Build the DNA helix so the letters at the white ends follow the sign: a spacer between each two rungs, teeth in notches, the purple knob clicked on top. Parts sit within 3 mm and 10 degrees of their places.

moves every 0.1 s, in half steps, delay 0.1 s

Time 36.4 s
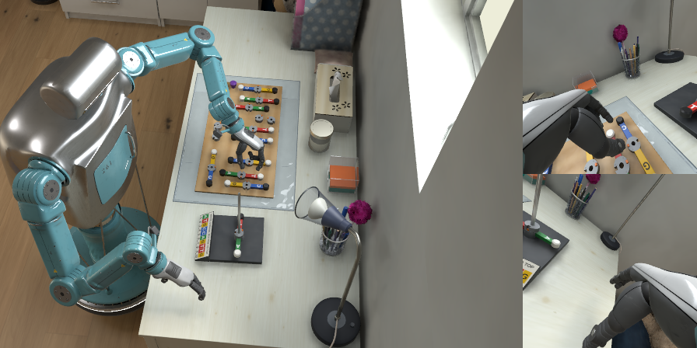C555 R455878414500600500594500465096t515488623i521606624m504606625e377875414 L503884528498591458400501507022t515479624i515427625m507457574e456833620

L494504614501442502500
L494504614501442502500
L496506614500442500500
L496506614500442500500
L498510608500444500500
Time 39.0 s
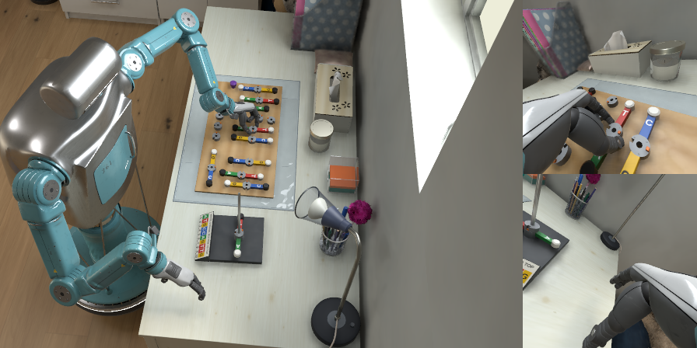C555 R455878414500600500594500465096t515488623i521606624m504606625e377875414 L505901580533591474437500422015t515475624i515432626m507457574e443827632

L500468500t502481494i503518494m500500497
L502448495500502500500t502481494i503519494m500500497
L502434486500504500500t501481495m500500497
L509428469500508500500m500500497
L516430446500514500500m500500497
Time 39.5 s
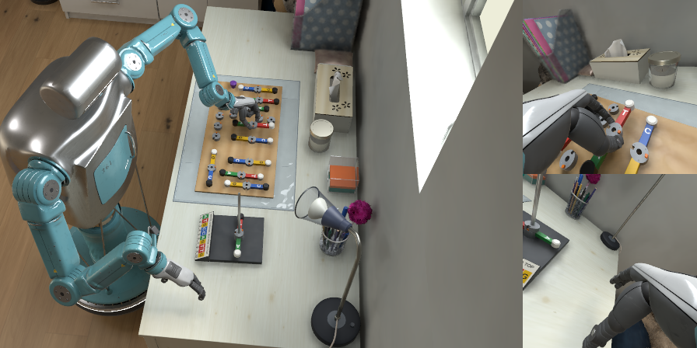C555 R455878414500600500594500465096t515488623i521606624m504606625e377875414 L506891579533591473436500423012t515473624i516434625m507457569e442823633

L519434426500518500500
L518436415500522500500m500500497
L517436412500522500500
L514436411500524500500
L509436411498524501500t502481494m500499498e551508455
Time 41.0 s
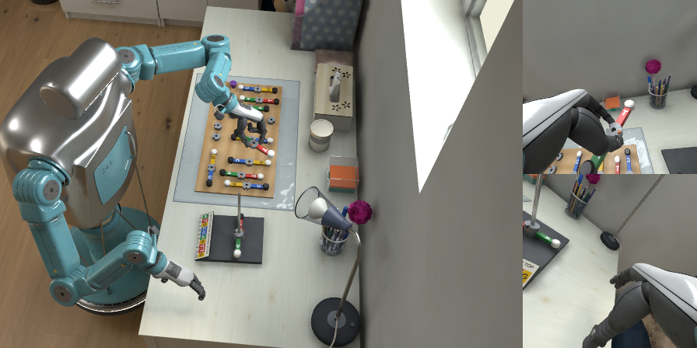C555 R455877414500600500594500465096t515488623i521606624m504606625e377875414 L504839515511591459404500473013t515473624i516434625m507456563e474823596

L475452408500522500500
L477462404498522501500e518472420
L481470402497520499500
L484480403499518498500
L486488404500518500500
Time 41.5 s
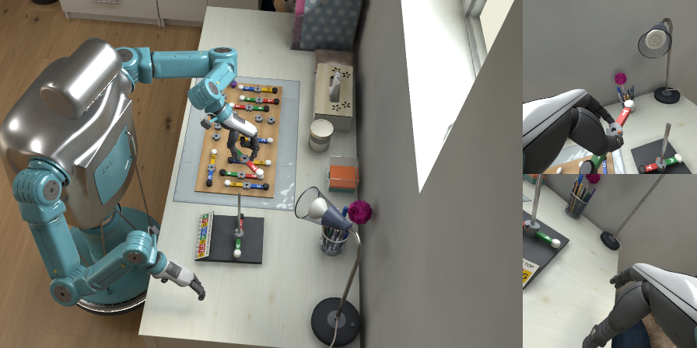C555 R455878414500600500594500465096t515488623i521606624m504606625e377876414 L497828491503591458400500492013t515472624i516434625m507456563e480817574

L490496416500514500500
L493500436497510499500
L497502462497506499500
L499502485t503481494m500499500
hold
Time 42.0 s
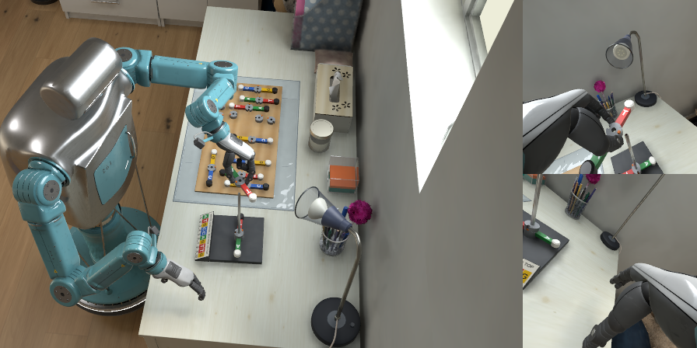C555 R455878414500600500594500465096t515488623i521606624m504606625e378876414 L495826472499591458400500503013t515472624i516434625m507456563e480815559

L500500500
hold
L499500498
L499506489500502500500
L497514481500504500500
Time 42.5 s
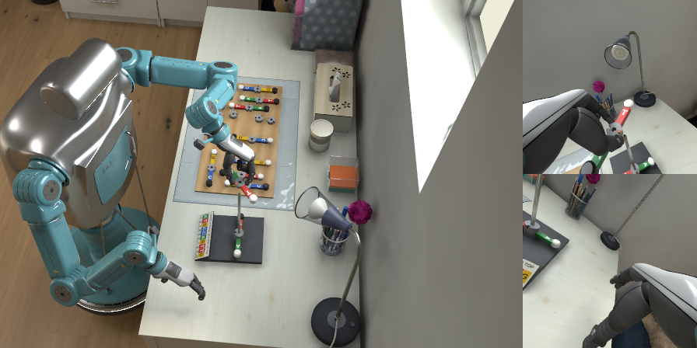C555 R455878414500600500594500465096t515488623i521606624m504606625e377876414 L495826471499590457400500503013t516472624i516434625m507455563e480815558

L497520481500504500500
L500522487500504500500
L501522493
L499520498e500504504
L500520500
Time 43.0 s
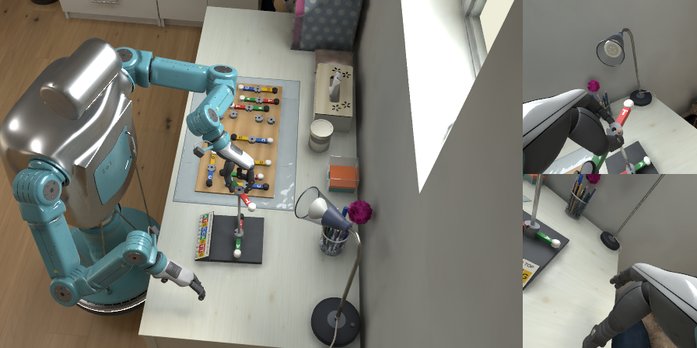C555 R455878414500600500594500465096t515488623i521606624m504606625e377876414 L494831468497591458400500507013t516472624i516434625m507455563e480818556

L500520500
L500532500
L500544500
L500564500
L500580500
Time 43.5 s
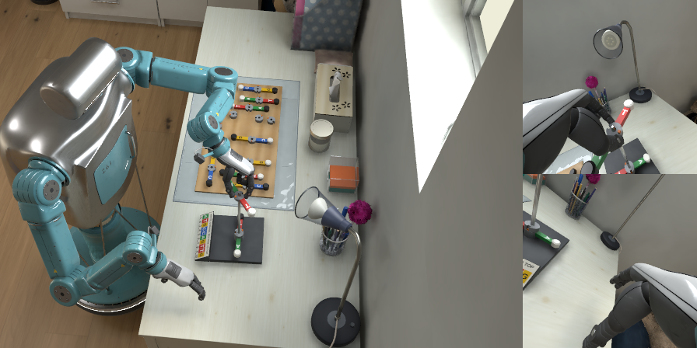C555 R455878414500600500594500465096t515488623i521606624m504606625e377876414 L494839468497591458400500506013t516472624i516434625m507455563e479821558

L500590500
L500592500e493544512
L500592500e491540513
L500590500
L500590500
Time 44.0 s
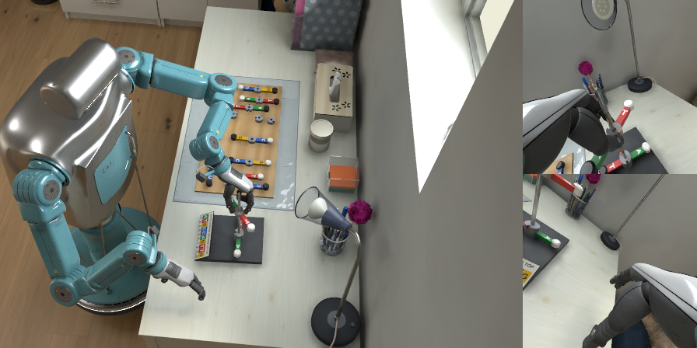C555 R455878414500600500594500465096t515488623i521606624m504606625e377876414 L494861467497591458400500506013t516472624i516434625m507455563e478833561

L500590500
L500586500e487538504
L498574501
L500552500
L500534500
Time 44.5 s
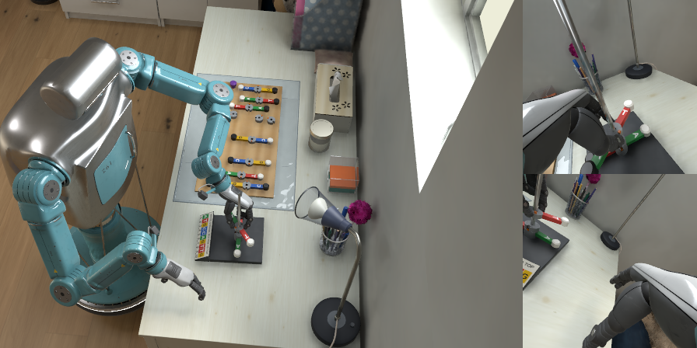C555 R455878414500600500594500465096t515488623i521606624m504606625e377876414 L494883467497591458400500506013t516472624i516434625m507455563e474844563

L500522500
L500514500
L500508500t501482495
hold
hold
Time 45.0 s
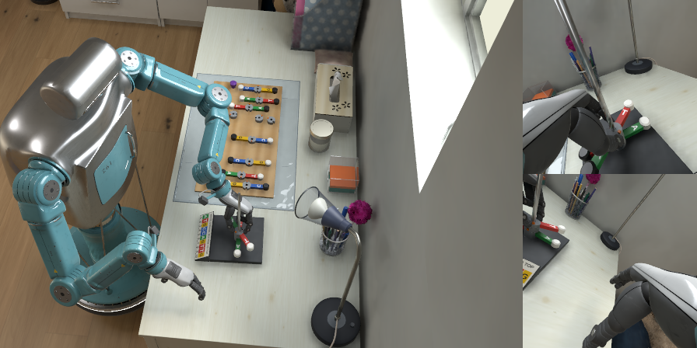C555 R455878414500600500594500465096t515488623i521606624m504606625e377876414 L494889467497590457400500506013t516472624i516434625m507455563e473847563

hold
Lt501486496i502514496
Lt500495499i500505499
Lt500501500i500499500
Lt500501500i500499500
Lt500502500i500498500
Lt500502500i500498500
L500500500t500504500i500496500
Lt500504500i500497500m500500501
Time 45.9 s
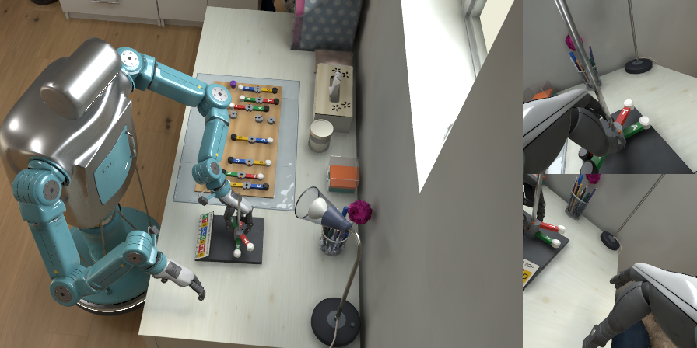C555 R455878414500600500594500465096t515488623i521606624m504606625e377876414 L494889468497590458400500506018t516476624i516430625m507455563e473847563

Lm500501505
Lm500502507
L501496502m499502508
L501480506m499500506
L502462517
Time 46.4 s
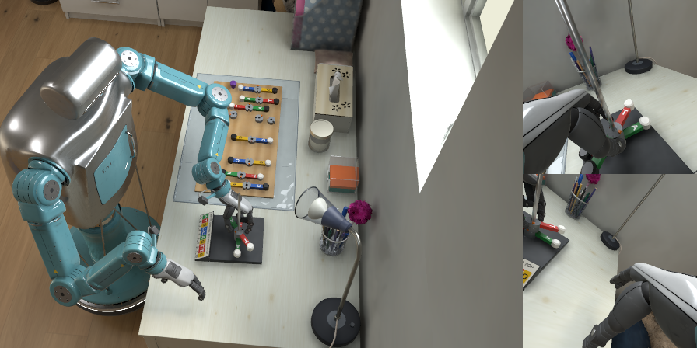C555 R455878414500600500594500465096t515488623i521606624m504606625e377876414 L494889468497590457400500506021t516479624i516428625m506457571e473847563

L503454543e513474540
L507460568502502499500t499500500m500500501e510472566
L510476589500506500500m500500501e501476593
L514490600500512500500
L518502609501516502500
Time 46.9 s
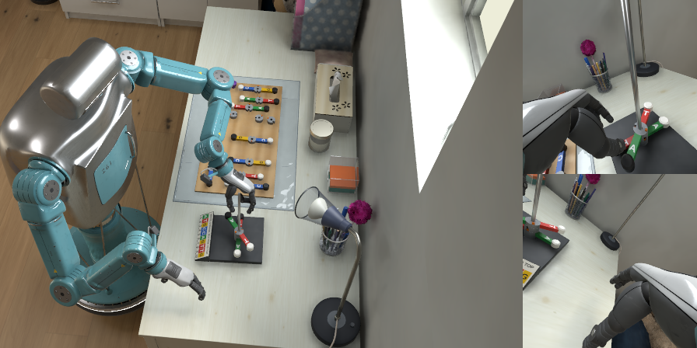C555 R455877414500600500594500465096t515488623i521606624m504606625e377875414 L496880483497590458400500509022t515479624i516427625m506457574e474842577

L520504613501518502500
L520506613500518500500e461464620
L520506613500520500500
L520506613500520500500
L521506615500518500500
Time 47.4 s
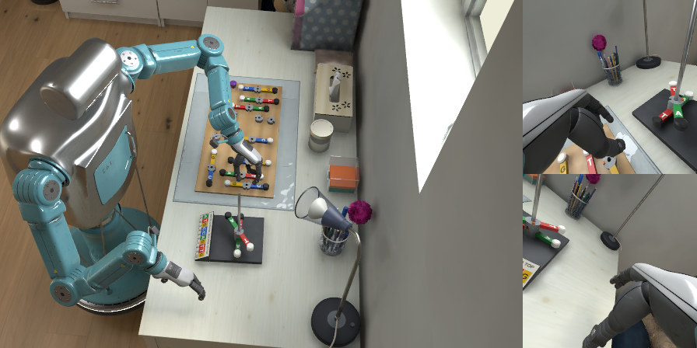C555 R455878414500600500594500465096t515488623i521606624m504606625e377876414 L501881513489591459403500526022t515479624i516427625m506456574e466834607

L521506615501518502500
L521506615501520502500
L520506613500520500500
L520506613500520500500
L520508613500520500500
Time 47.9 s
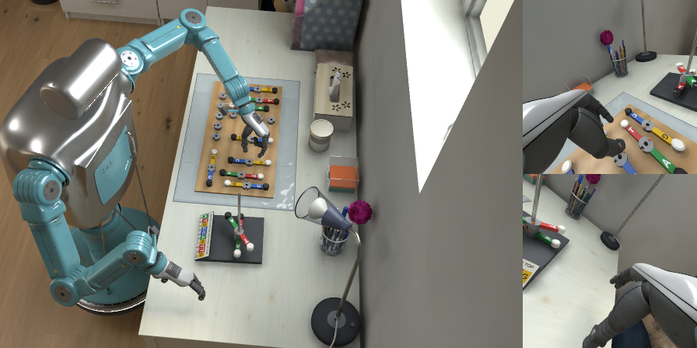C555 R455878414500600500594500465096t515488623i521606624m504606625e377876414 L506883542482591461409500541022t515479624i516427625m506456574e451824627

L520506613500520500500
L518506614500520500500
L517506612500520500500
L518506609500520500500
L517510607500520500500
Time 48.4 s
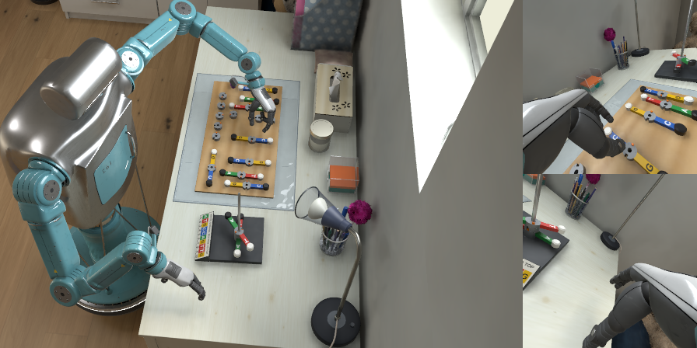C555 R455878414500600500594500465096t515488623i521606624m504606625e377876414 L511884572476591465417500556022t515479624i516427625m506456574e442819633

L516516601500520500500
L511526590500518500500
L507534564502512499500
L500538536502506499500
L500526513
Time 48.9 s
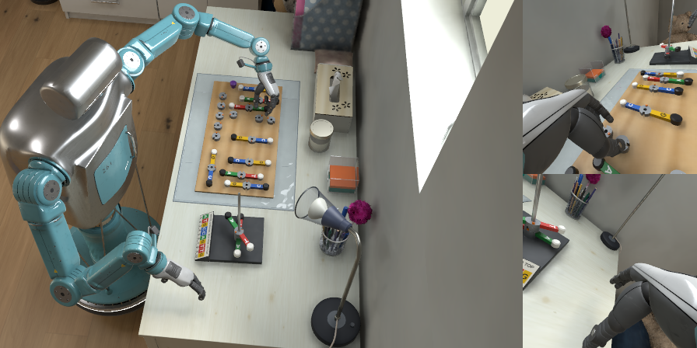C555 R455878414500600500594500465096t515488623i521606624m504606625e378876414 L514890594472591468426500567022t515479624i516427625m506456574e444822632

hold
hold
hold
L495514494
L489530487500502500500
L489536487e506504495
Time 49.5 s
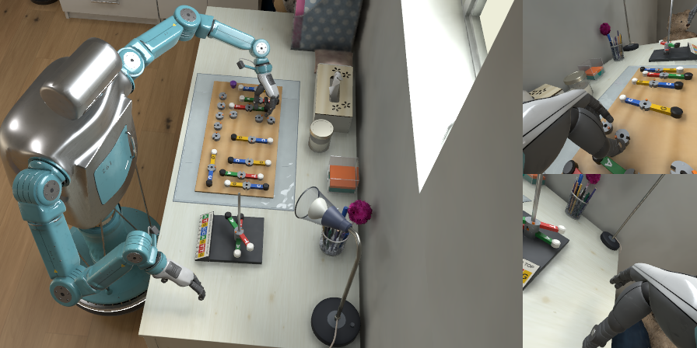C555 R455878414500600500594500465096t515488623i521606624m504606625e378876414 L513893595472591469426500567022t515479624i516427625m506456574e445824631

L495532494t500498500i499503500
L499520498t500495500i499505500
L498512501i500505500
L500504500t500496500i500506500
Lt500496500i500505500
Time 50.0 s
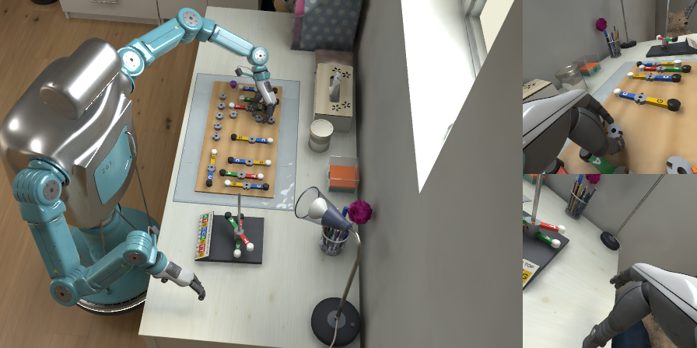C555 R455878414500600500594500465096t515488623i521606624m504606625e377876414 L512900593472591469427500568017t515475624i515431626m506456574e447825630

Lt500498500i500503499
L500500500t501491498i502510497m500500498
Lt502483495i503517494m500500497
L500488500t502481494i503518494
L500468500t501481494i502519494m500500497
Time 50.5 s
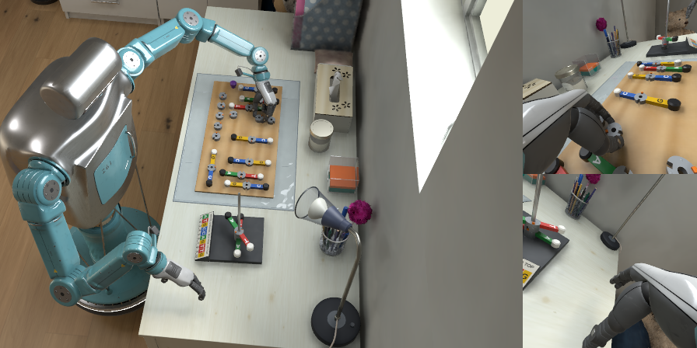C555 R455878414500600500594500465096t515488623i521606624m504606625e377876414 L512900593471591469427500568013t515473624i516434625m506456572e447825630

L499446489500498500500m500500497
L496432473500496500500m500500497
L492430448500494500500t502482495m500500497
L490434425500490500500
L489438410500488500500m500500497
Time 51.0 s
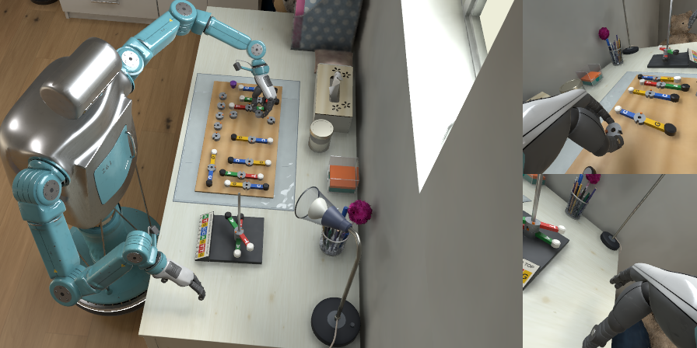C555 R455878414500600500594500465096t515488623i521606624m504606625e377876414 L511885586473591468424500565013t515473624i515434625m506456567e442820633

L486440404498488501500
L485442402498488501500m500500497
L488442403498486501500
L487442402500486500500
L487442402498486501500m500499499
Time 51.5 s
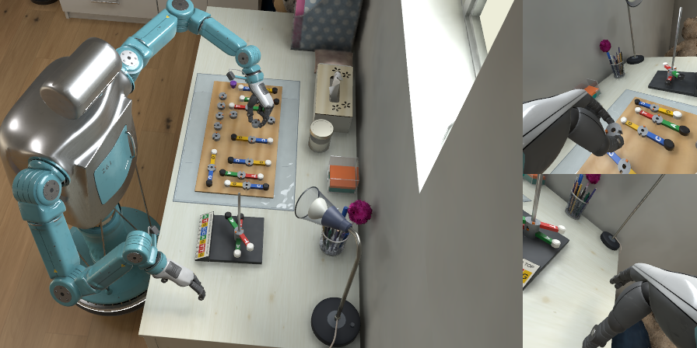C555 R455878414500600500594500465096t515488623i521606624m504606625e377876414 L507870561476591465417500556013t515473624i515434625m506456564e441817634

L487442402498488501500
L488442403498488501500
L487442402500486500500e551500464
L487442402500486500500
L485442402500486500500
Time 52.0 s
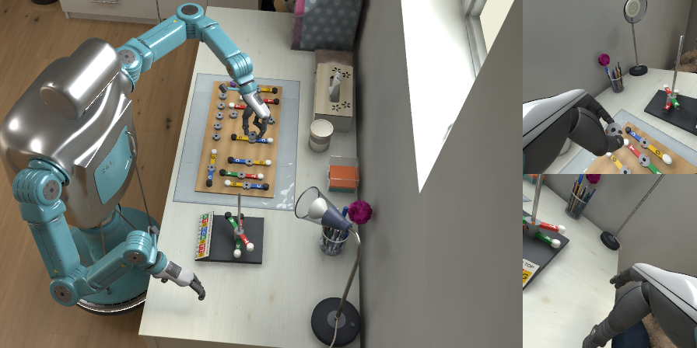C555 R455878414500600500594500465096t515488623i521606624m504606625e377876414 L504855535481591463412500547013t515473624i515434625m506455563e451818627

L486444404498486501500
L487442402498488501500
L487442402498488501500e564480417
L487442402500488500500
L486442404500486500500
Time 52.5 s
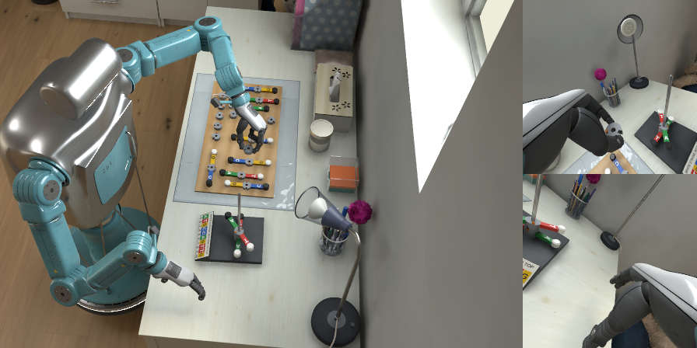C555 R455878414500600500594500465096t515488623i521606624m504606625e378876414 L501840510485591460407500536013t515473624i515434625m506455563e468816610

L485442402500486500500
L484446401500488500500
L486458400499490498500
L486472400499490498500e517466394
L488486412500490500500
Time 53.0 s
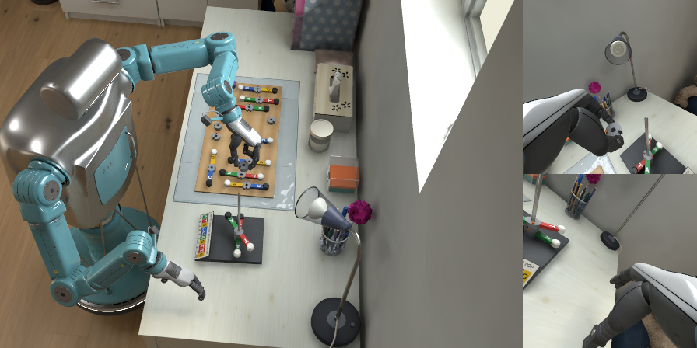C555 R455878414500600500594500465096t515488623i521606624m504606625e378876414 L497827484489591459404500526013t515473624i515434625m506455563e479808583

L491498433
L494504461498496501500
L499502485497498499500
Lt500481494
hold
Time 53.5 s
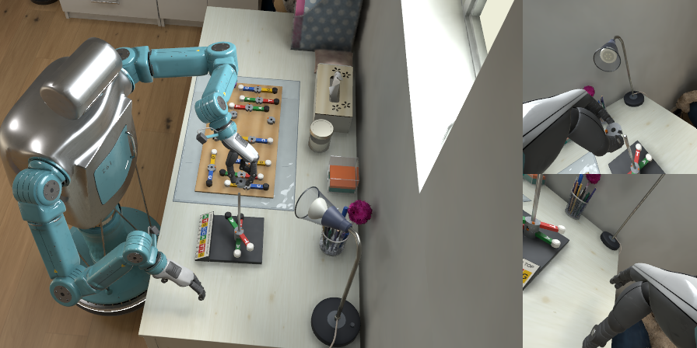C555 R455878414500600500594500465096t515488623i521606624m504606625e377876414 L495826471491591458402500522013t515473624i515434625m506455563e480804567

hold
L497508490500502500500
L495514480
L493518477
L496520482500502500500
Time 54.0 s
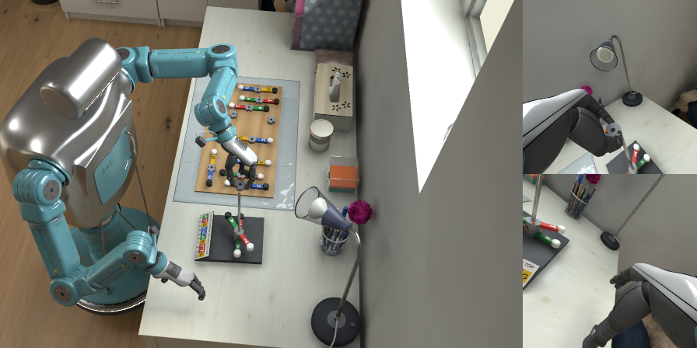C555 R455878414500600500594500465096t515488623i521606624m504606625e377876414 L495828469490590459403500523013t514473624i515434625m506455563e480805566

L497520490
L501522497t502482495
L500522500
L500522500
L500526500
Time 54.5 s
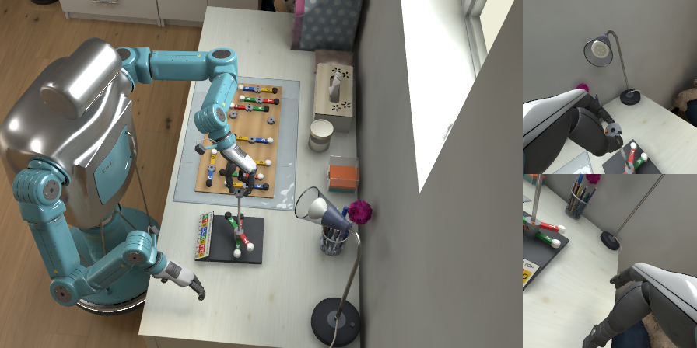C555 R455878414500600500594500465096t515488623i521606624m504606625e377876414 L494833467490591459403500524013t514473624i515434625m506455563e480808564

L500536500
L500556500e501524506
L500574500
L500586500
L501588502
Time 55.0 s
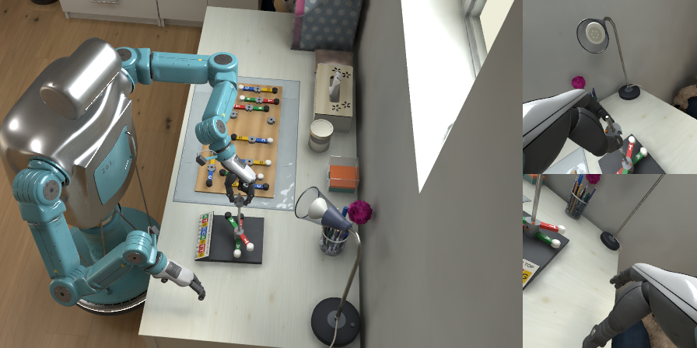C555 R455878414500600500594500465096t515488623i521606624m504606625e377876414 L494847467490591459403500524013t514473624i515434625m506455563e480814566

L501590502
L500590500t503481494e495544503
L500590500e494542501
L500588500e493542499
L500582500
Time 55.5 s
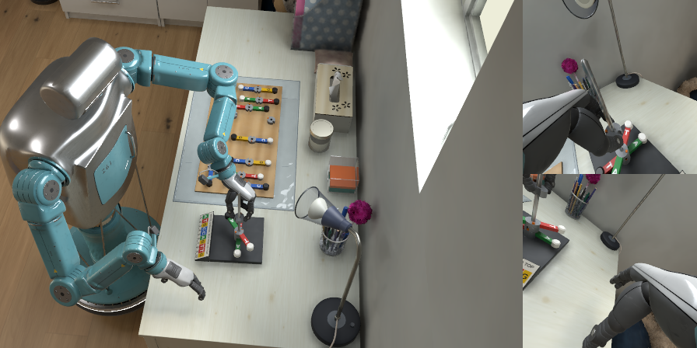C555 R455878414500600500594500465096t515488623i521606624m504606625e377876414 L494870467490591459403500524013t515473624i515434625m506455563e479827567

L500572500
L498552501
L500534500
L500518500
L500514500
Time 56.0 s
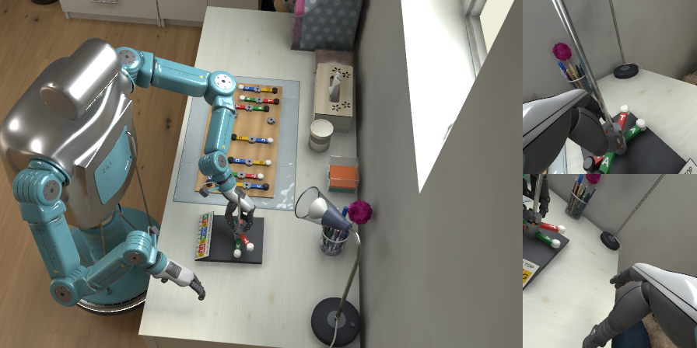C555 R455877414500600500594500465096t515488623i521606624m504606625e378876414 L494885467490590459403500524013t515473624i515434625m506455563e477836567

hold
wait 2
L500502500t501491498i502510498
Lt499500500i500501500
Lt500501500i500499500
Lt500501500i500499500
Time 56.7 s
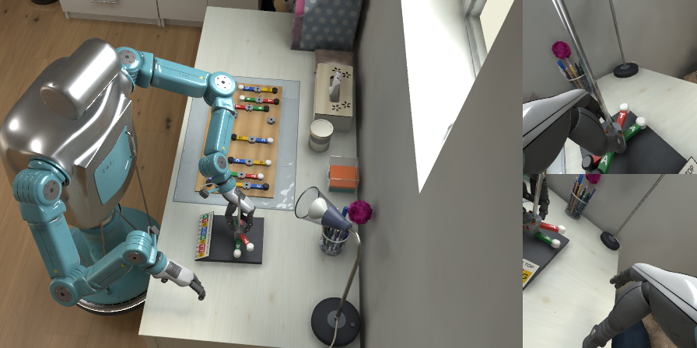C555 R455878414500600500594500465096t515488623i521606624m504606625e378876414 L494886467490590458403500524015t515474624i515433625m506455563e477837567

Lt500502500i500498500
Lt500502500i500498500
Lt500504500i500496500
Lt500503500m500501502
Lm500501506
Lm500502507
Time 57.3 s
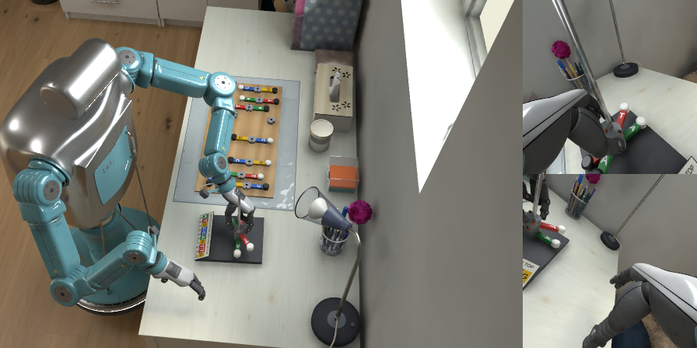C555 R455878414500600500594500465096t515488623i521606624m504606625e378876414 L494886467490590459403500524021t515478624i515429625m506456563e477837566

L502488504m500501507
L503470510m500500506
L507458528m500499504e508470530
L511458555502502499500
L517470579500510500500
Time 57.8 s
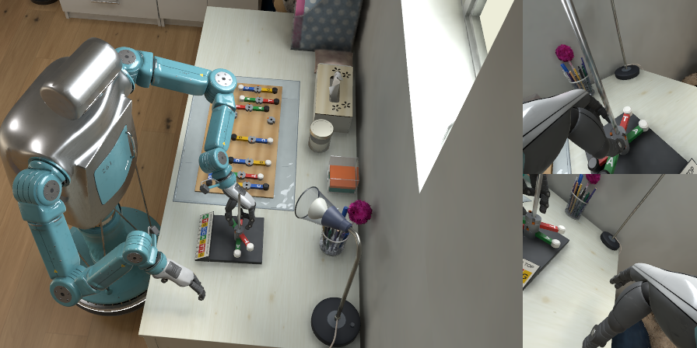C555 R455878414500600500594500465096t515488623i521606624m504606625e378876414 L495881470490590458403500523021t515479624i515427626m506457573e478834569

L519488593501520502500
L519504602501530502500e478474613
L519512607500536500500e470470611
L517514607500540500500
L515516608501540502500
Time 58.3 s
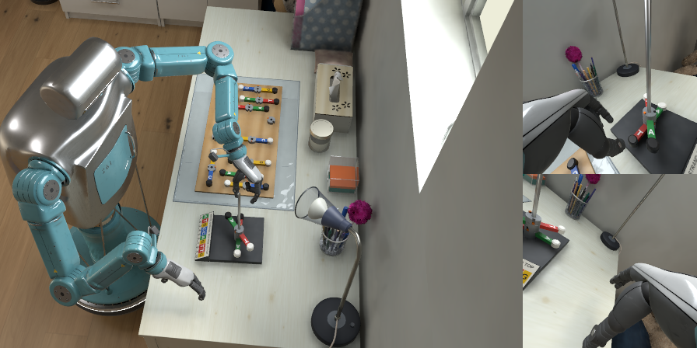C555 R455877414500600500594500465096t515488623i521606624m504606625e377875414 L499878494483591462409500542022t515479624i515427626m506457574e474827595

L519516607501540502500
L519516607500540500500
L518516605500540500500
L515518604500540500500
L511522599500540500500
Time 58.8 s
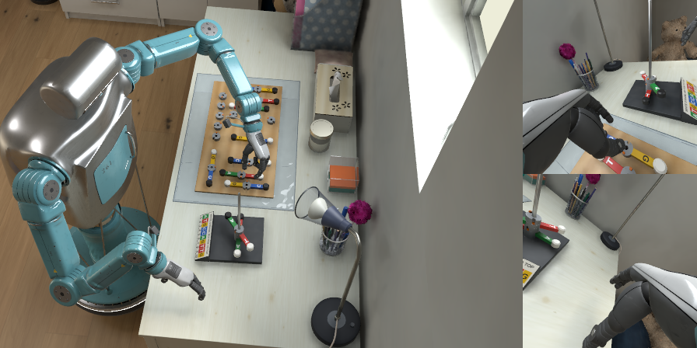C555 R455878414500600500594500465096t515488623i521606624m504606625e377875414 L504883522470591470429500570022t515479624i515427626m506457574e464823614

L508530594500538500500
L505538573500532500500
L498540546500522500500
L495532521500512500500
L496516506
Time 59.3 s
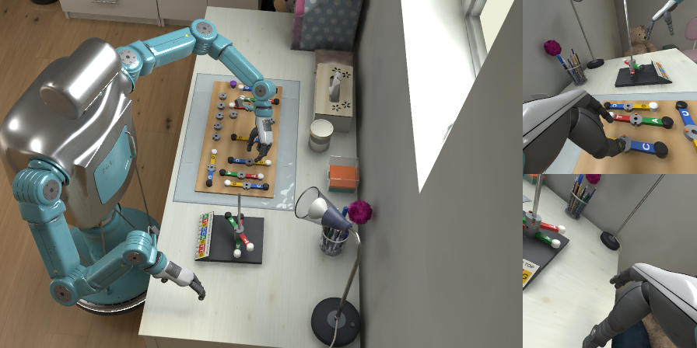C555 R455878414500600500594500465096t515488623i521606624m504606625e377875414 L505891543463591479452500588022t515479624i515427626m506457574e460827617

hold
hold
L494516496
L489530492
L489538492
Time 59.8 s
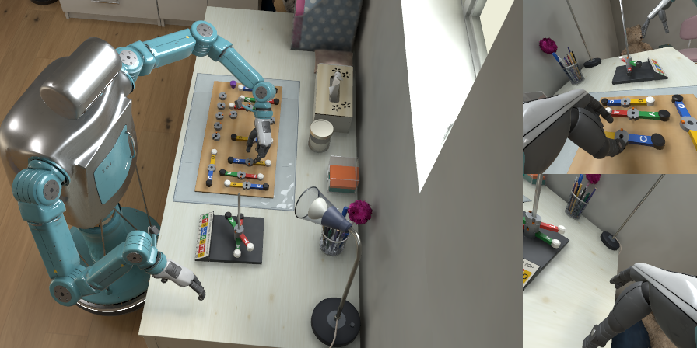C555 R455877414500600500594500465096t515488623i521606624m504606625e377875414 L504894544463591480453500588022t515479624i515427626m506457574e460828617

L494532496t500498500i500503500e504506494
L497520499t500496500i500506500
L500510500
Lt500496501i500506500
hold
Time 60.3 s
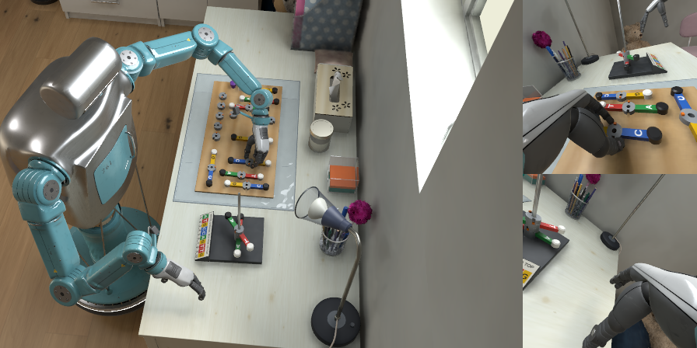C555 R455877414500600500594500465096t515488623i521606624m504606625e377875414 L503901543462591480453500588016t515476624i515432626m506457574e461830616

Lt500498500i500504499
Lt501490497i502511497m500500498
Lt502483495i503518494m500500497
L500490500t502481494i503519494m500500497
L500468500t501486496i501514496m500500497
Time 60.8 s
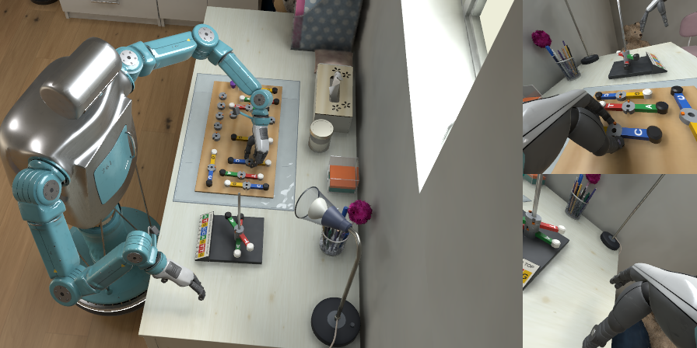C555 R455878414500600500594500465096t515488623i521606624m504606625e377875414 L503901543462591480453500589014t515474624i516435625m506456572e461830616

L500446496t500492498i500509498m500500497
L499430489500502500500i501509498m500500497
L499422476500504500500m500500497
L499418458500506500500m500500497
L499418443500508500500
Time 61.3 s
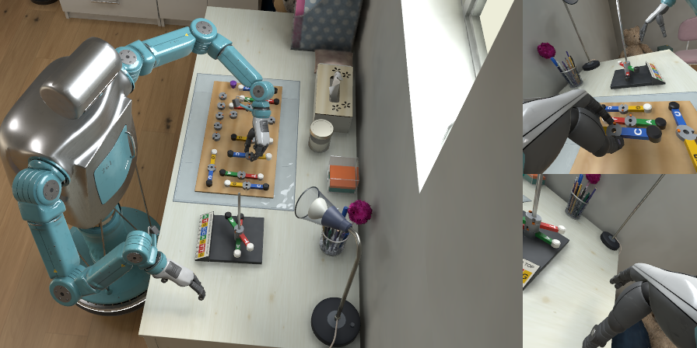C555 R455878414500600500594500465096t515488623i521606624m504606625e377875414 L503887541463591481454500589014t515474624i515434625m506456568e460826618

L499416434500508500500m500500497e530472470
L498416428500508500500
L498416428500510500500
L498416428498510501500m500499499
L499416429498510501500
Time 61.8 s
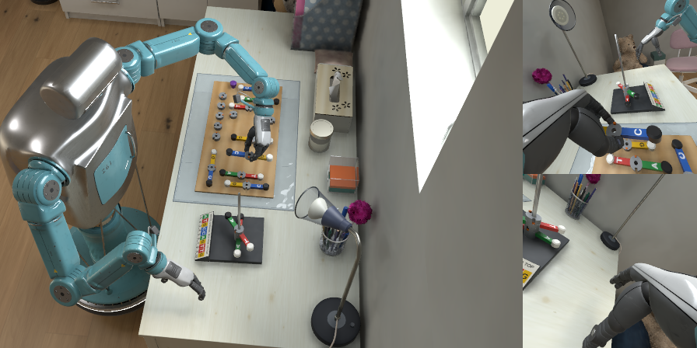C555 R455878414500600500594500465096t515488623i521606624m504606625e377876414 L502865524461591484461500592014t515474624i515434626m507456564e468819609

L496416428500508500500e533464441
L496416428500508500500e530460438
L498418428500510500500e528460430
L499420425500510500500
L498428419500508500500
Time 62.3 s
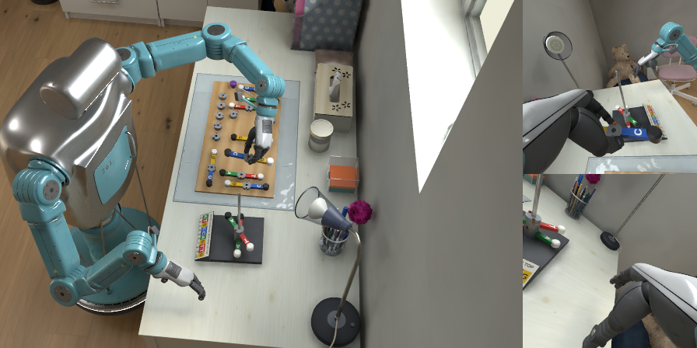C555 R455877414500600500594500465096t515488623i521606624m504606625e377875414 L501843505460591487469500595014t515474624i515434626m507455563e476810594

L497436412498508501500
L497450408497508499500
L496462406499508498500
L495474404500506500500t501490498i501511497e499474398
L497484403500506500500t501491498i501510497
